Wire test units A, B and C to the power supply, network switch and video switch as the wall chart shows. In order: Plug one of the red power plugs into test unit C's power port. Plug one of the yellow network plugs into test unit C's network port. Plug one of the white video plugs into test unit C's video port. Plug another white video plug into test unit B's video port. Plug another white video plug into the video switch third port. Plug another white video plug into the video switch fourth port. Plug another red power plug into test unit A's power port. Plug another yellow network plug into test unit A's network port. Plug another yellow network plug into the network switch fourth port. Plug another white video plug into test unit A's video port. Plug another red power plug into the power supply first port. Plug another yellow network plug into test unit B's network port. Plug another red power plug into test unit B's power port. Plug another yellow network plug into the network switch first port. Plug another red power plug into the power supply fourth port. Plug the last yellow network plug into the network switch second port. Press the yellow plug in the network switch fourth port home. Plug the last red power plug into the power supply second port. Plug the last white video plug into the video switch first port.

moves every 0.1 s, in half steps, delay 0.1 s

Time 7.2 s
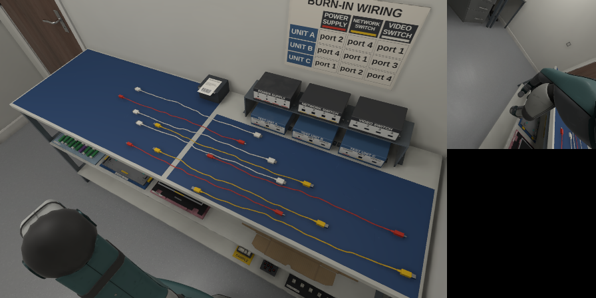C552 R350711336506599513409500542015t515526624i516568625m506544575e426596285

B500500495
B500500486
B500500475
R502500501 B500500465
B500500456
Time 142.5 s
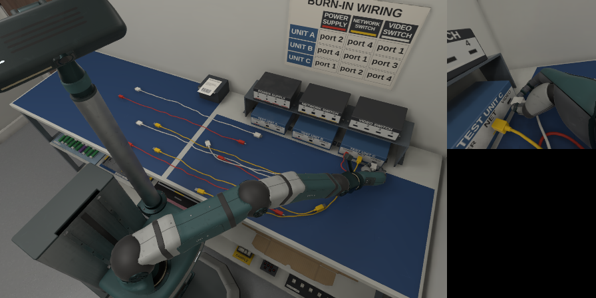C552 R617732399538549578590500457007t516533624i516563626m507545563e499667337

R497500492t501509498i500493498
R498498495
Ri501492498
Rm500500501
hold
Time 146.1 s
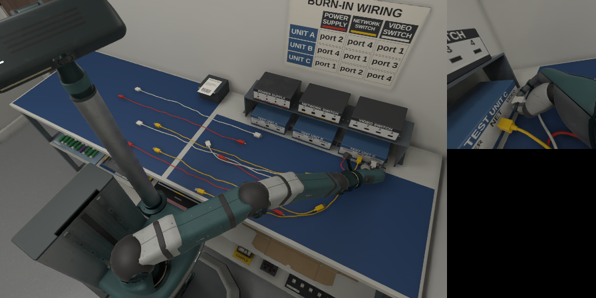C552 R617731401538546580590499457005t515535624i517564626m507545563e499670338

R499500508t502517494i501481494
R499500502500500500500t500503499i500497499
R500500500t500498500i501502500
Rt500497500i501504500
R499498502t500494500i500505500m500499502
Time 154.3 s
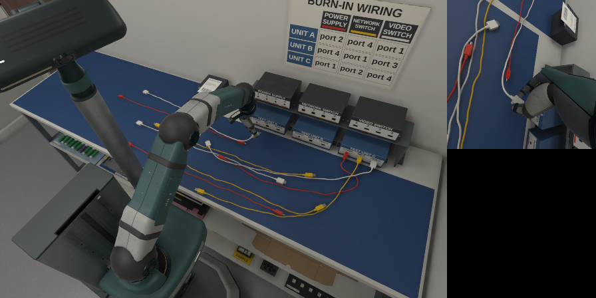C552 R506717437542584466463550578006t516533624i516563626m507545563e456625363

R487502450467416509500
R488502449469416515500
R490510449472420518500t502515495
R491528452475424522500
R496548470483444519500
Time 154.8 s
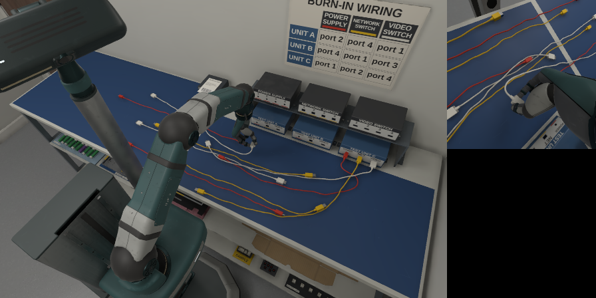C552 R503718424556581483420558513006t516533624i516563626m507545563e456625363

R503566503491474509500
R509562528497492503500
R511542538
R510520531
R504508515
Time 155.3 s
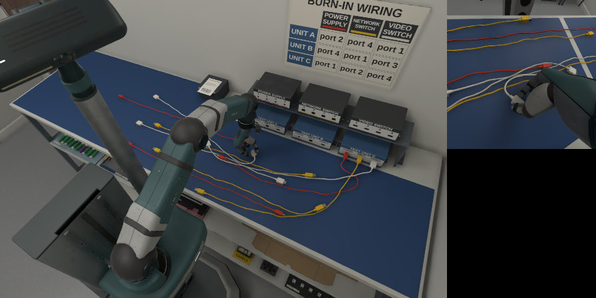C552 R504732426552585490415551486006t516533624i516563626m507545563e460637369

hold
hold
hold
hold
Rt501511497i501488496
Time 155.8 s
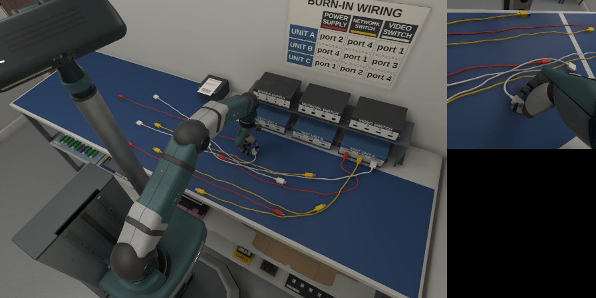C552 R505733428552585491415551486006t516533624i516563626m507545563e460639370

Rt500504499i500496499
Rt500499500i500501500
Rt500497500i501503500
Rt500495500i500505500
Rt500490500i500509500m500499505
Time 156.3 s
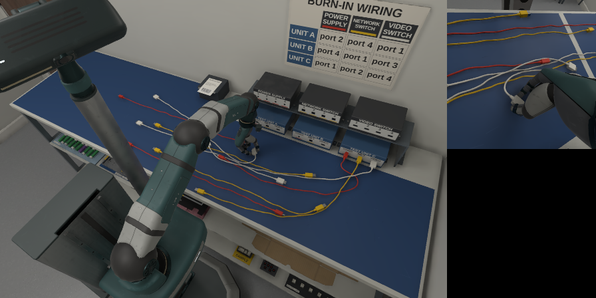C552 R505733428552585491415551486010t516530624i516566626m507545563e460639370

Ri500507500m500500506
Rt499495500i499506500m500500506
Ri499505500m499500506
Ri499505500m499499505
R500496500i499506500
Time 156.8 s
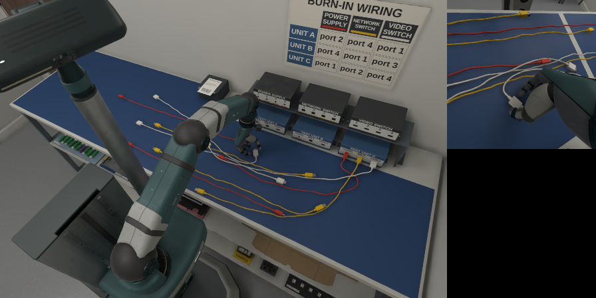C552 R505733428552585491415551486021t515521624i516570625m506543572e460639370

R496472498500498500500m500500502
R495444498503502499500
R501428494505518494500i500499500
R508430488509538489500i500497500
R516456483516562483500
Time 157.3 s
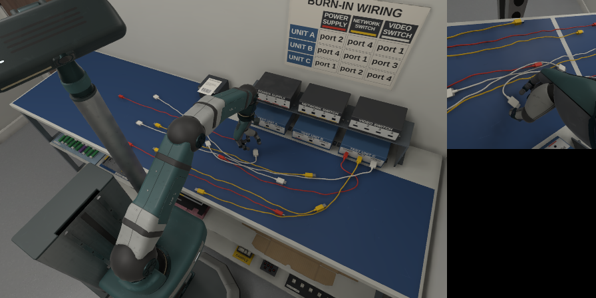C552 R505721427554583488416554496023t515521624i515575625m506543574e458633367

R522480481522580481500
R523492478525588483500
R526494477528588486500
R526492477531588490500
R525492474532588493500
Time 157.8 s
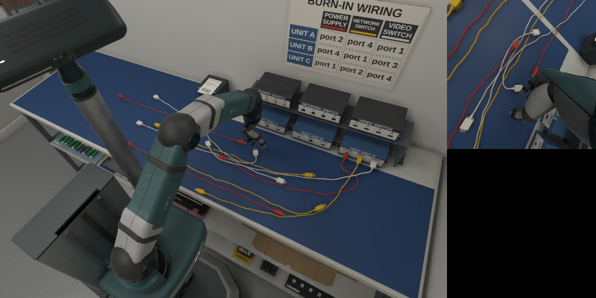C552 R511716420548581465449557564022t515522624i515573625m506543574e457620357

R525492474535586496500
R526492472538584499500
R527492470541584501500
R527490469542582504500
R526490466546582505500
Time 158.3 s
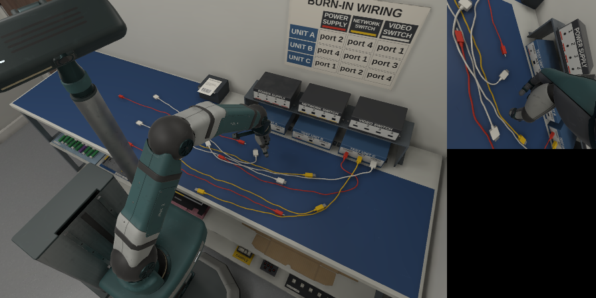C552 R518714412516594471527524593022t515522624i515573625m506543574e456609344

R526494466549580507500
R525494465550576510500
R525494463554574511500
R524496461559572511500
R524498458562570513500
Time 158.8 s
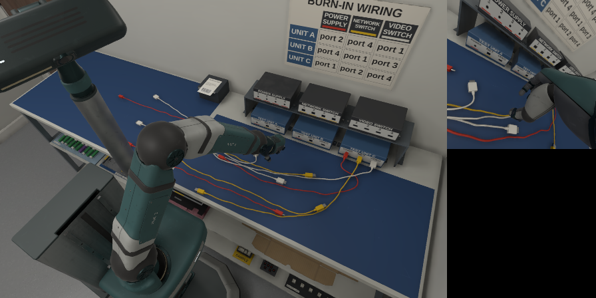C552 R524712404500599517584491554022t515522624i515573625m506543574e454603334

R523500460564566514500
R523500460568562515500
R523502460570558516500
R522504462571552517500
R517504468564542514500
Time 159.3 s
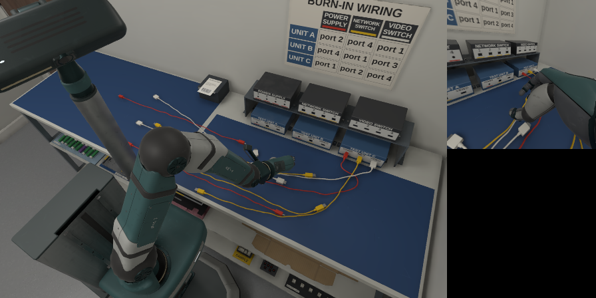C552 R529711397510574567599489497022t515522624i515573625m506543574e457603331

R513504475550530510500
R508502486528516506500
hold
R501500498
hold
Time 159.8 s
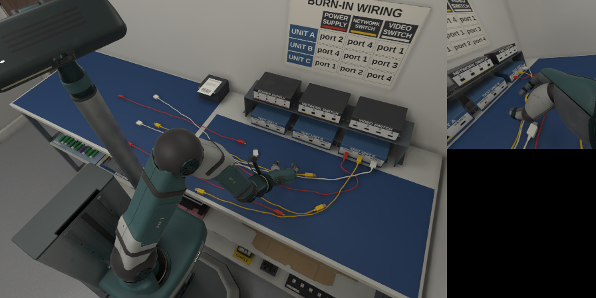C552 R532711393520552583597500477022t515522624i515573625m506543574e463607333

hold
hold
R483514514501496498500
R463530527501490498500
R447546540500486500500
R435554547500484500500
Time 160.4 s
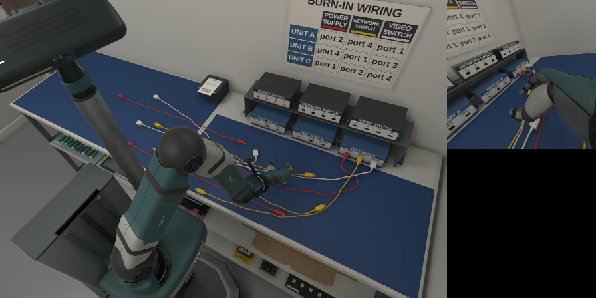C552 R527716397516551584598499481022t515522624i515573625m506543574e464609336

R430556552500482500500
R433554551500482500500
R443544542500486500500
R457532531502490501500
R477516516502494501500
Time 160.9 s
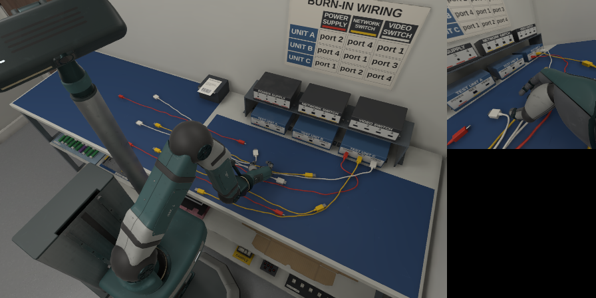C552 R509730410503551586600500496022t515522624i515573625m506543574e466620351

R490504507
R497500501
hold
R500500504
R498502528500496500500
